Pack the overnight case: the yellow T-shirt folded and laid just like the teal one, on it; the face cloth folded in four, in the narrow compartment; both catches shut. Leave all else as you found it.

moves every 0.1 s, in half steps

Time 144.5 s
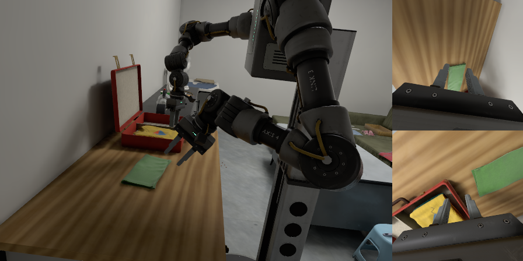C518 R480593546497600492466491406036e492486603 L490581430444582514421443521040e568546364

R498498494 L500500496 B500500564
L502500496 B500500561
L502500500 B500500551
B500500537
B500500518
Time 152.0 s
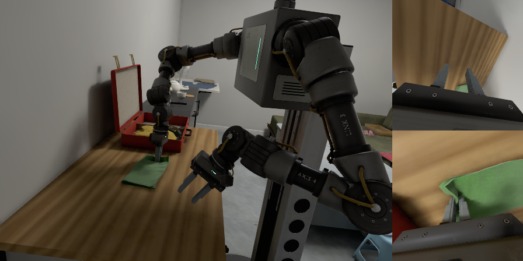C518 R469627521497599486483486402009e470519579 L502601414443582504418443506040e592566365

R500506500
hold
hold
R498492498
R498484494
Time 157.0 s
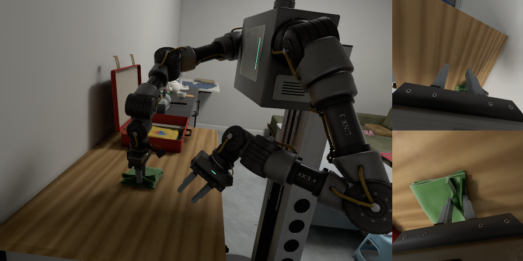C518 R459624471502599515484515402024e474519507 L501601414443582504418443506040e593566365

R495500480490500502500
R495502482490500502500
R497502482490500502500
R497502482490500502500
R497502482490500502500
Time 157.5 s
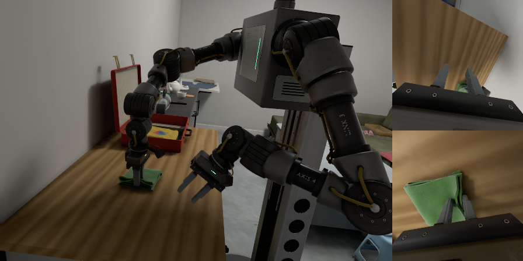C518 R458624466501600506484506402024e473520509 L501601414443582504418443506040e592566364

R497502482490500502500
R497502480492500502500
R495500482492500500530
R496488486492500500500
R498476492
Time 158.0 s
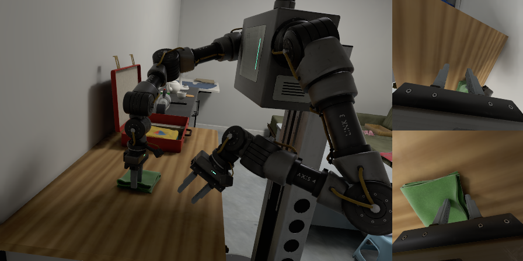C518 R457623461500600499484499401044e472520511 L501601414443582504418443506040e592566364

R500470496496500502500
R500468498496500502500
R498464500496500500500
R500466506496500500500
R502464514494500500500
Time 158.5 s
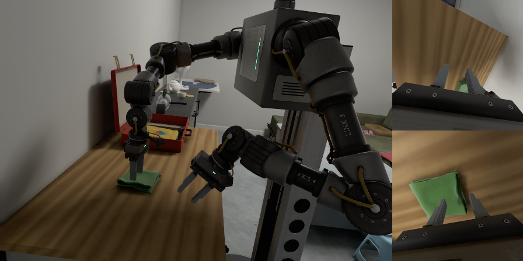C518 R457614462499600495484495401054e469515516 L501601414443582504418443506040e592566364

R505464524494500500500
R505464536496500502500
R506468546496500502500
R508474550494500500500
R506482548494500500500
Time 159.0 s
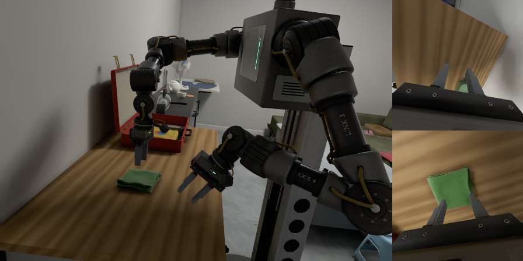C518 R459606472498599490484490402054e463509532 L501601414443582504418443506040e592566364

R506492548494500500500
R507498544494500500500
R509502542494500500500
R507502542496500500500
R507504542496500500500e500498550
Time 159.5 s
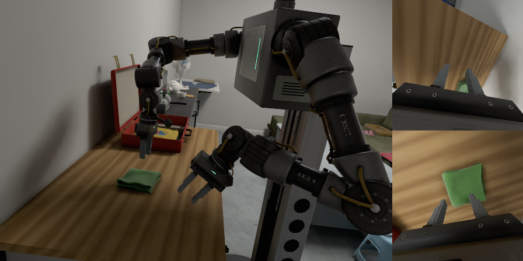C518 R460605484498599485484485402054e462509548 L501601414443582504418443506040e592566364

R507506540494500500500e502498550 Le504500504
R507506540
R507506536496500500500
R505508532496500502500
R503508526
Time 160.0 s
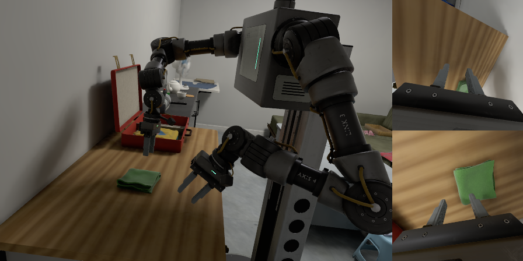C518 R462607494497598481484481403054e463509560 L501601414443582504418443506040e592566365

R503506516498500500500
hold
hold
hold
R498504492
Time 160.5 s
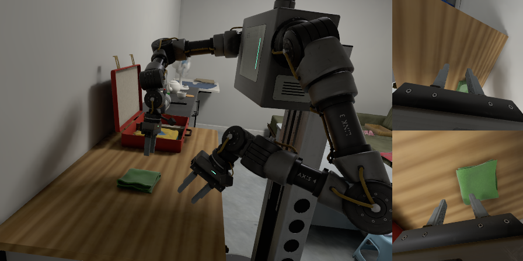C518 R462608495497598481484480403054e464510563 L501601414443582504418443506040e593566365

R495510484
R495516478
R495518476
R495522478
R495524478
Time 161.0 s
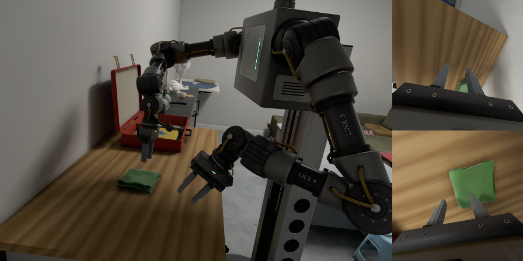C518 R461613489497598481484480403054e464514557 L501601414443582504418443506040e592566365

R497526484498500502500
R498528488
R498530494
R500530496500500500500
R500530498
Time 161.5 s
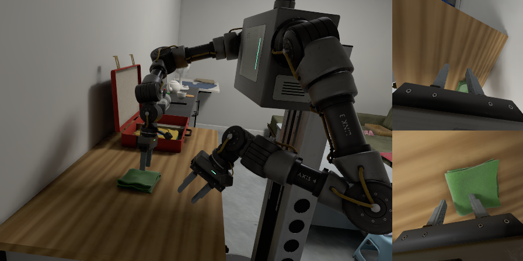C518 R460620487497598480484480403054e465519553 L501601414443582504418443506040e592566365

R500528498
R500526498
R500520500
R500512500
hold
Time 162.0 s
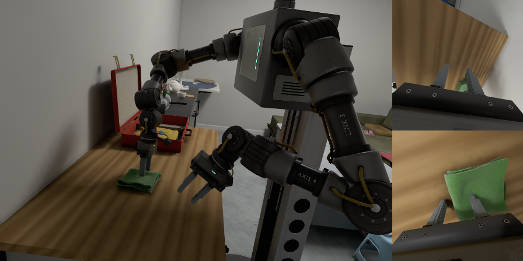C518 R460626486497598480484480403054e466524552 L501601414443582504418443506040e592566365

hold
hold
hold
R500502500
R500504500
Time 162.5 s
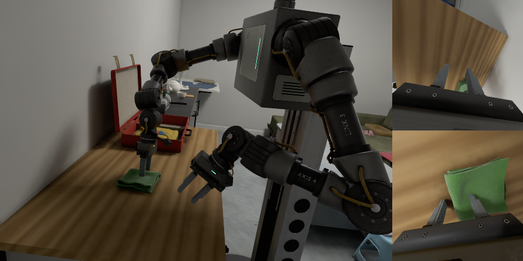C518 R460626486497598480484480403054e466524552 L501601414443582504418443506040e592566365

R500506500
hold
R500504498
hold
R500502496
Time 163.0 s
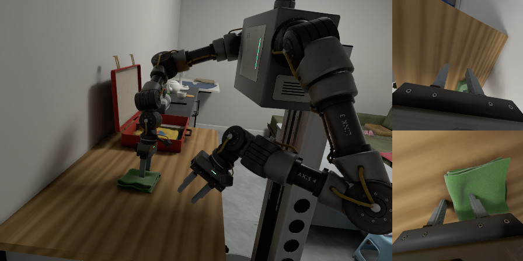C518 R460627486497598480484479403054e467524552 L501601414443582504418443506040e592566365

R498502496500500500494
R498502494
R498502494500500500489
R498502494
R500502496500500500495
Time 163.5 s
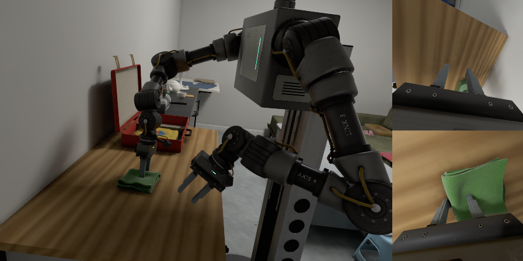C518 R460627484496598479484479404038e467525551 L501601414443582504418443506040e593566365

R498502494
R498504494502500500492
R500502494
R500502496502500500497
R500504494
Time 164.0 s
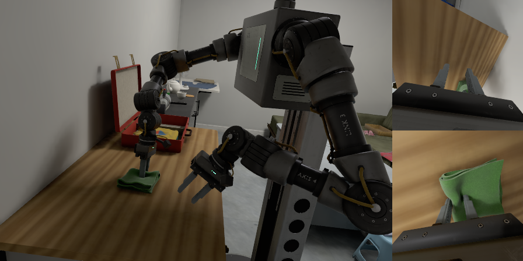C518 R460627483496598480484480403028e466525549 L501601414443582504418443506040e593566365

R500504494500500498492
R498502494
R498504494500500500495
R498504492
R498504494500500500492
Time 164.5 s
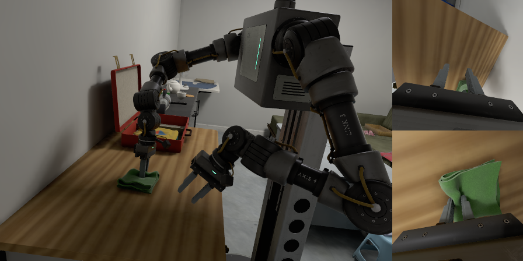C518 R460626482497598480484479403013e466525548 L502601414443582504418443506040e592566365

R498504496
R498504498500500500494
R498504498500500500494
R498504500500500500495
R500504500500500500495
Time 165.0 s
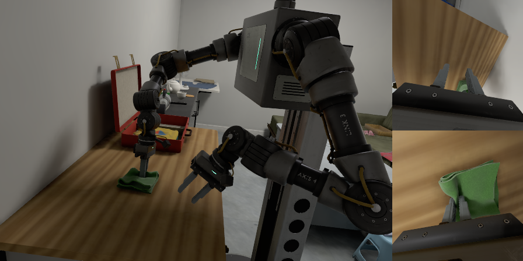C518 R459626481497598480484479403010e466524547 L502601414443582504418443506040e593566365

R498506500500500500495
hold
R500504500
hold
hold
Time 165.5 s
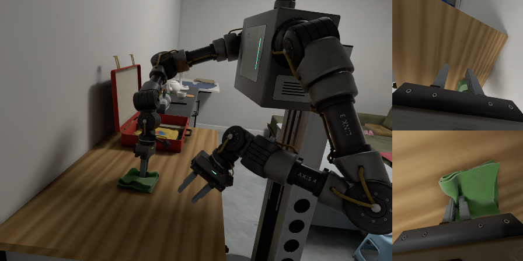C518 R460626481497598479485479403009e466525547 L501601414443582504418443506040e593566365

R498484496498502500500
R498466494
R498456494496502500500
R500450496496502500500
R500444498494506500500
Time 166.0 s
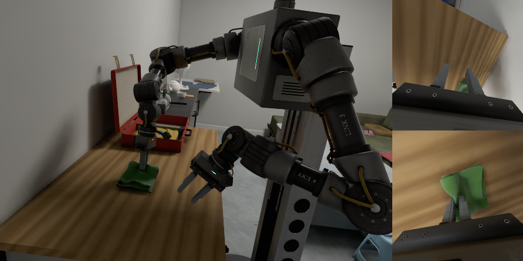C518 R459616480496597477483477404009e465520550 L501601414443582504418443506040e592566365

R500440502492508502500
R498436508490510502500
R500430514490514502500
R501428522488516502500e498458554
R501430528488514504500
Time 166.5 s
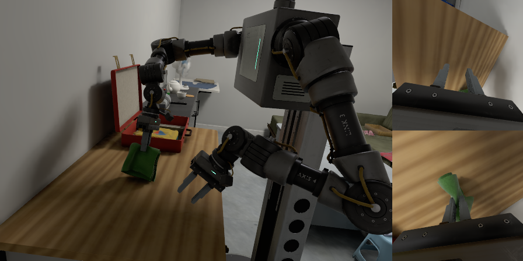C518 R459598484491595469473468409009e463510561 L501601414443582504418443506040e593566365

R501438534488516504500
R501448540490520504500
R500456550492524502500
R498458560492528504500
R498464574492530504500
